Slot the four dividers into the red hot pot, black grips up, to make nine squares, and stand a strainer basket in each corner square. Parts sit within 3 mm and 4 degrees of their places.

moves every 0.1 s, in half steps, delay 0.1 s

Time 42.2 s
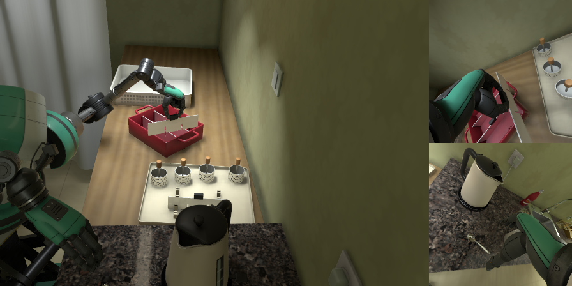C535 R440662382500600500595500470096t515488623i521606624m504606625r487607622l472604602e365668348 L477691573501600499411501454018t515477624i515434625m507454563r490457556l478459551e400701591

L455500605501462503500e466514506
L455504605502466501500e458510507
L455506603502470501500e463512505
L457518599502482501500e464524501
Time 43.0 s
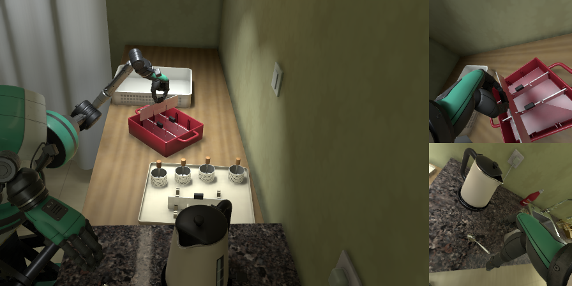C535 R440662382500600500595500470096t515488623i521606624m504606625r487607622l472604602e365668348 L460697612500600499432500427018t515477624i515434625m507454563r490457556l478459551e387711591

L499514504
L500506500
hold
hold
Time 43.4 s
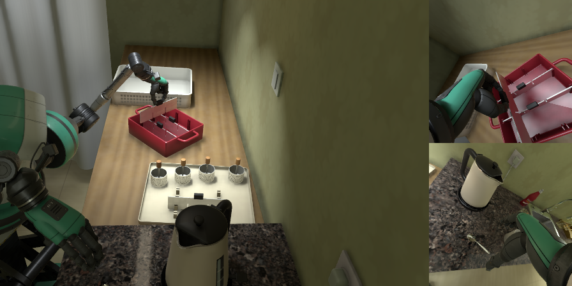C535 R440662382500600500595500470096t515488623i521606624m504606625r487607622l472604602e365668348 L460701614500600500432500427018t515477624i515434625m507454563r490457556l478459551e385713591

hold
hold
hold
hold
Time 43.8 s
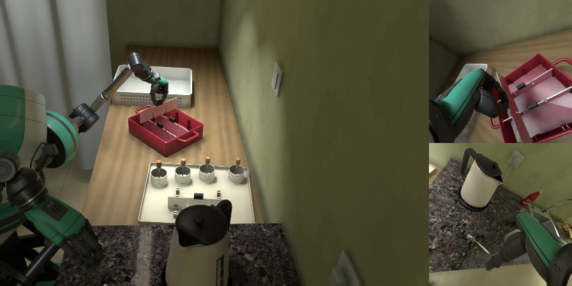C535 R440662382500600500595500470096t515488623i521606624m504606625r487607622l472604602e365668348 L460701614500600500432500427018t515477624i515434625m507454563r490457556l478459551e385713591

hold
hold
L500502500
L503506503
L505508504
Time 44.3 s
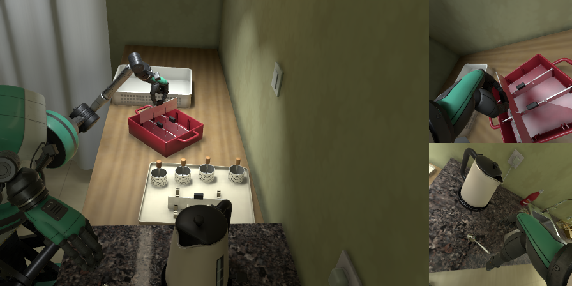C535 R440662382500600500595500470096t515488623i521606624m504606625r487607622l472604602e365668348 L460701614500600500432500427018t515477624i515434625m507454563r490457556l478459551e385713591

L503508503
L500508500
L500510500
L500510500
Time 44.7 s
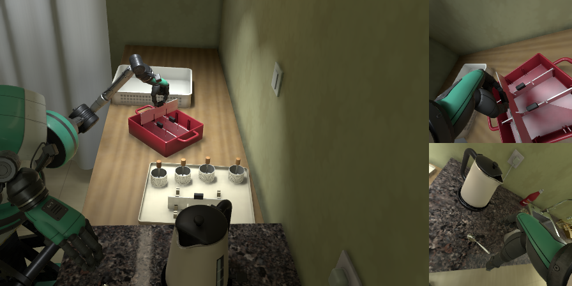C535 R440662382500600500595500470096t515488623i521606624m504606625r487607622l472604602e365668348 L460703615500600500432500427018t515477624i515434625m507454563r490457556l478459551e385714591

L500510500
L498510499
L500496500i501506499
hold
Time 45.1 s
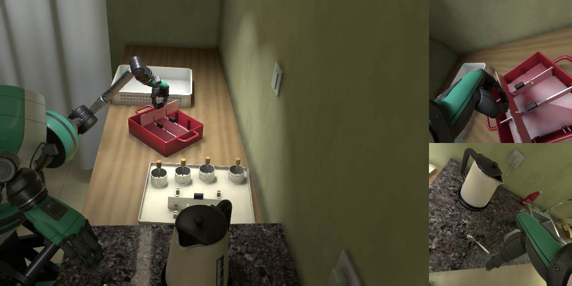C535 R440662382500600500595500470096t515488623i521606624m504606625r487607622l472604602e365668348 L460705614500600500432500427018t515478624i515435625m507455563r490457556l478459551e383715590

hold
hold
hold
hold
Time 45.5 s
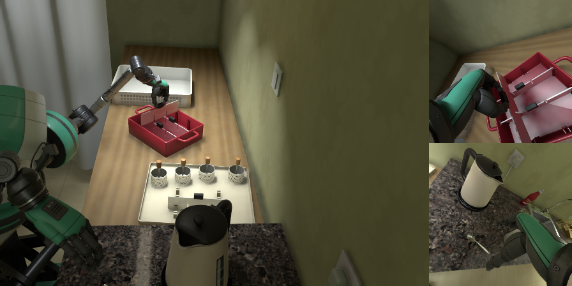C535 R440662382500600500595500470096t515488623i521606624m504606625r487607622l472604602e365668348 L461704615500600500432500427017t515476624i515434626m507454563r490457556l478459551e384715590

L498490499
L498484499
L498484499500498500500
L497488501
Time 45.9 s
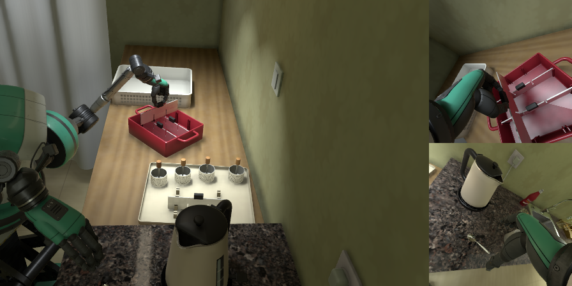C535 R440662382500600500595500470096t515488623i521606624m504606625r487607622l472604602e365668348 L460703615500600500432500427017t515476624i515434626m507455563r490457556l478459551e385714590

hold
hold
hold
hold
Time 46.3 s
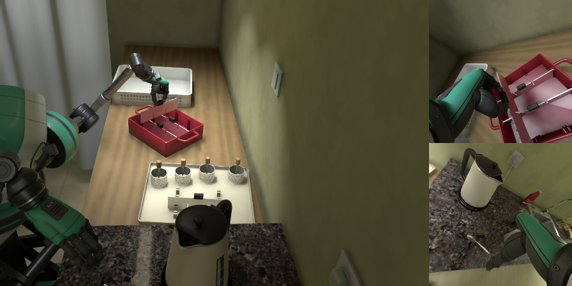C535 R440662382500600500595500470096t515488623i521606624m504606625r487607622l472604602e365668348 L460701615500600500433500426017t515476624i515434626m507455563r490457556l478459551e385713591

hold
hold
hold
L501500498
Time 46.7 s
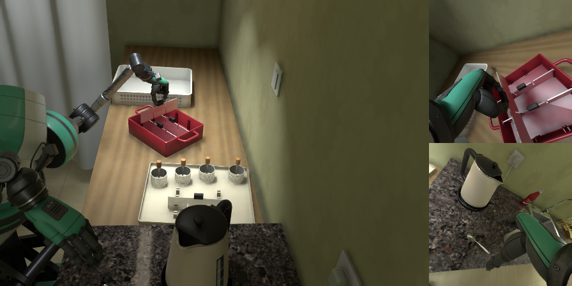C535 R440662382500600500595500470096t515488623i521606624m504606625r487607622l472604602e365668348 L460701615500600500433500426017t515476624i515434626m507455563r490457556l478459551e385713591

L501502498
L501506498501500498500
L500508500
L500508500
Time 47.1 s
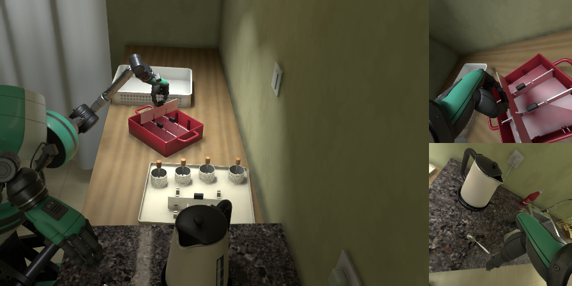C535 R440662382500600500595500470096t515488623i521606624m504606625r487607622l472604602e365668348 L460702614501600500433501426017t515476624i515434626m507455563r490457556l478459551e385714591

L500510500
L498510499
L498510499
L500510500
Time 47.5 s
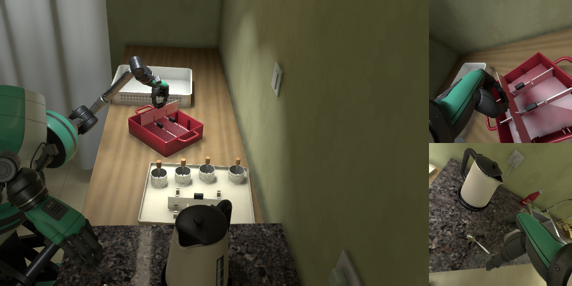C535 R440662382500600500595500470096t515488623i521606624m504606625r487607622l472604602e365668348 L460705614501600500433501426017t515476624i515434626m507455563r490457556l478459551e384715590

L500510500
L500510500
L500510500
L498510499
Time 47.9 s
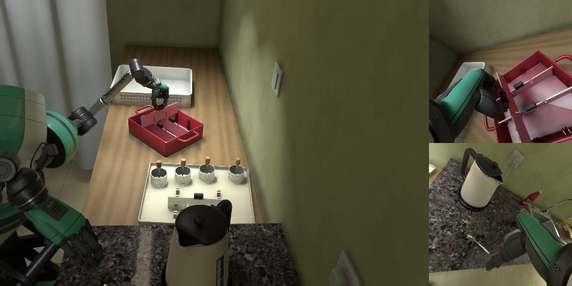C535 R440662382500600500595500470096t515488623i521606624m504606625r487607622l472604602e365668348 L460707614501600500433501426017t515476624i515434626m507455563r490457556l478459551e383717590

L498508499
L500506500
hold
hold
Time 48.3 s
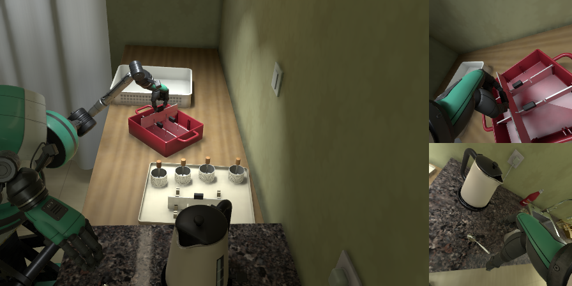C535 R440662382500600500595500470096t515488623i521606624m504606625r487607622l472604602e365668348 L460709614501600500433501426017t515476624i515434626m507455563r490457556l478459551e382718589

hold
L497510501
L497524501
L500532500
L500534500
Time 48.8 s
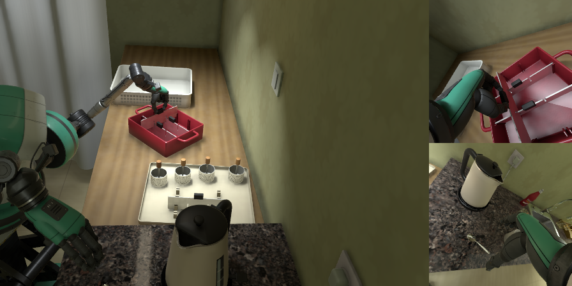C535 R440662382500600500595500470096t515488623i521606624m504606625r487607622l472604602e365668348 L460712615501600500433501426017t515476624i515434626m507455563r490457556l478459551e381719589

L500534500
L500532500
L500524500
L497514501501498498500
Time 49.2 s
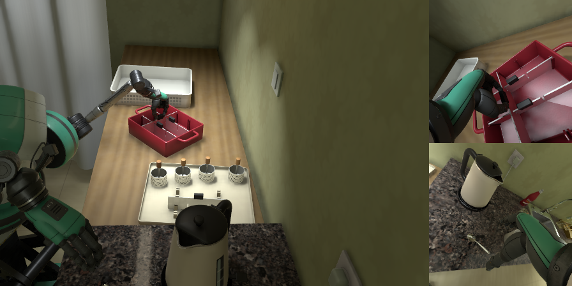C535 R440662382500600500595500470096t515488623i521606624m504606625r487607622l472604602e365668348 L460719615501600500433501426017t515476624i515434626m507455563r490457556l478459551e378723587

Le490500499
L500500500
hold
L500500500
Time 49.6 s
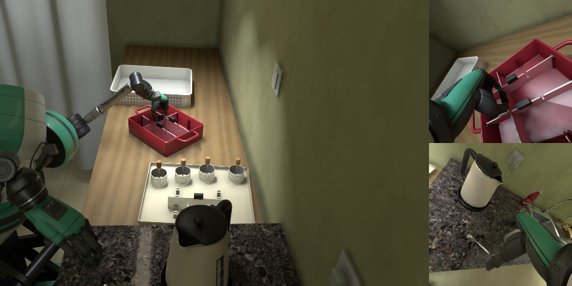C535 R440662382500600500595500470096t515488623i521606624m504606625r487607622l472604602e365667348 L460721615502600501433502425017t515476624i515434626m507454563r490457556l478459551e376724587

hold
Lt501494499i501506499
Lt500498500i500502500
Lt500501500i500499500
Lt500501500i500499500
Lt500502500i500498500
Lt500502500i500498500
Lt500506500i500493500m500501502r500501501l500501501
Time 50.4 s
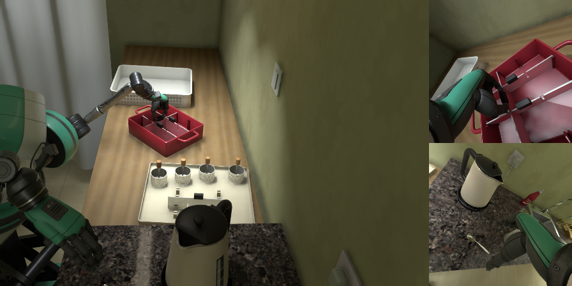C535 R440662382500600500595500470096t515488623i521606624m504606625r487607622l472604602e365668348 L460721615502600501433502425021t514479624i515432626m507455563r490457556l478459551e376724587

Li500493500m500501505r500500503l501502503
Lt500503500m500501506r500502506l500502505
Lm499500506r500501503
Lt501499500m499500506r500503504
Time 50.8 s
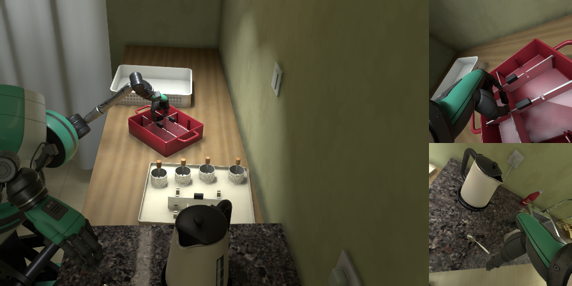C535 R440662382500600500595500470096t515488623i521606624m504606625r487607622l472604602e365668348 L460721615502600501433502425028t514483624i515425626m507456568r490458560l478461555e376724587

Lm500501505r500501505l501500502
Ll501500502
Lm500500502r500500502
L500496500r500500501l500500502
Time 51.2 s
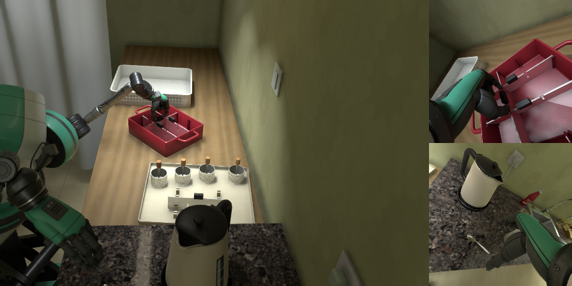C535 R440662382500600500595500470096t515488623i521606624m504606625r487607622l472604602e365668348 L460721615502600501433502425027t515482624i515424626m506457573r490460565l479461557e376724587

L500480500
L501462496
L508448477500502500500
L516448453500504500500
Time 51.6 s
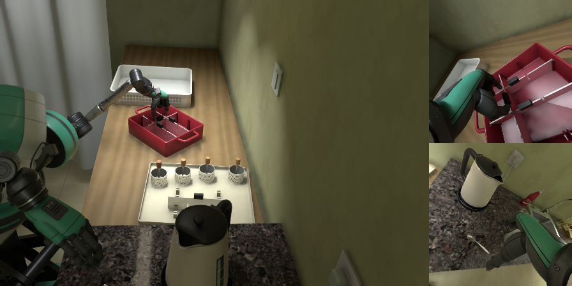C535 R440662382500600500595500470096t515488623i521606624m504606625r487607622l472604602e365668348 L461715614502600500433502425027t515482624i515424626m506456574r490460566l478461559e378722587

L527462425500510500500
L536480404499516502500
L541492396499522502500
L541498394500524500500e525474508
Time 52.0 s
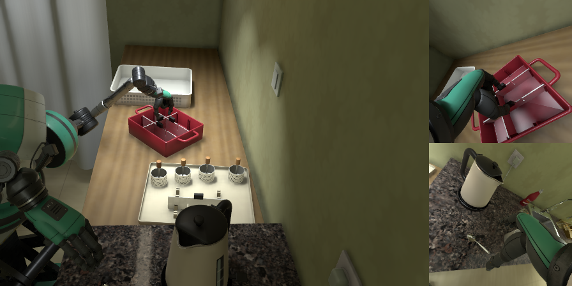C535 R440662382500600500595500470096t515488623i521606624m504606625r487607622l472604602e365668348 L466709600501600501428501430027t515482624i515424626m506456574r490460566l478461559e384717589

L541500394500524500500e525470508
L539500393498526499500e532466506
L541496394498526499500e536460506
L541500394497526501500e539456504
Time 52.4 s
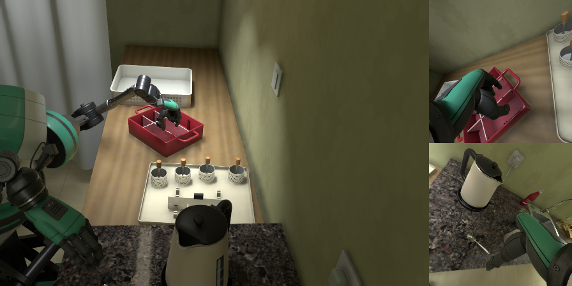C535 R440662382500600500595500470096t515488623i521606624m504606625r487607622l472604602e365668348 L474709578501600501417501444027t515482624i515424626m506456574r490460566l478461559e390711591

L541498394498524499500e541444503
L539498393498524499500
L540500391500526500500
L542496392498526499500
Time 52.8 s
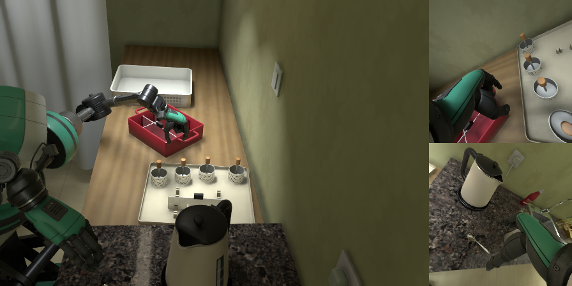C535 R440662382500600500595500470096t515488623i521606624m504606625r487607622l472604602e365668348 L483709553500600501408500461027t515482624i515424626m506456574r490460566l478461559e399699591

L541498394498526499500
L541498394498524499500
L542498392498524499500
L542500392498526499500
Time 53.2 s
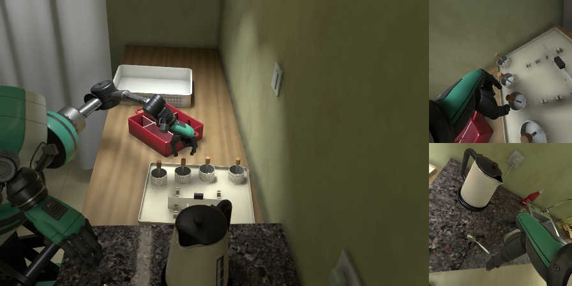C535 R440662382500600500595500470096t515488623i521606624m504606625r487607622l472604602e365668348 L492709530499600501402500478027t515482624i515424626m506456574r490460566l478461559e410683587

L542498392498526499500
L541498394498524499500
L540498397499518497500
L538502403499512497500
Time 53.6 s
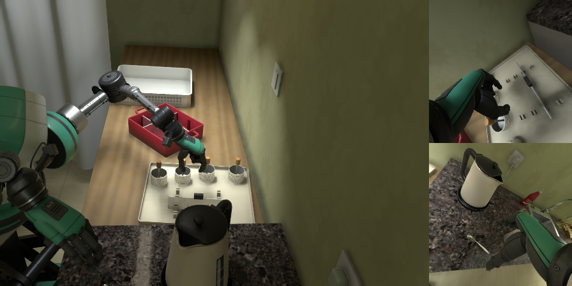C535 R440662382500600500595500470096t515488623i521606624m504606625r487607622l472604602e365668348 L500709508499600501400499496027t515482624i515424626m506456574r490460566l478461559e422668576

L529504423
L521504448
L511504472496502499500
L504504487
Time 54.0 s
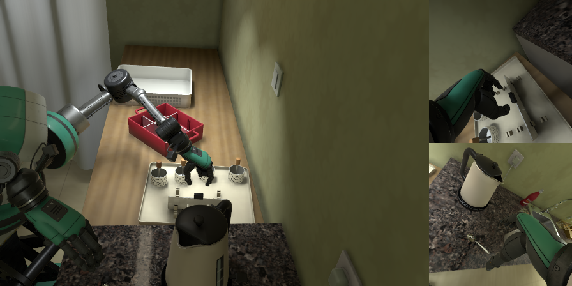C535 R440662382500600500595500470096t515488623i521606624m504606625r487607622l472604602e365668348 L505710494499600501400499499027t515482624i515424626m506456574r490460566l478461559e430660564

L503502497
hold
L500500500
hold
hold
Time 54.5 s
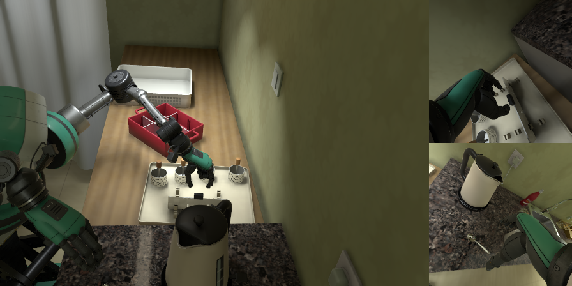C535 R440662382500600500595500470096t515488623i521606624m504606625r487607622l472604602e365668348 L506711493500600499400500500027t515482624i515424626m506456574r490460566l478461559e431660563

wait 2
L499518502
L499536502503498499500
L501544503
L499540502t500497500i500505499
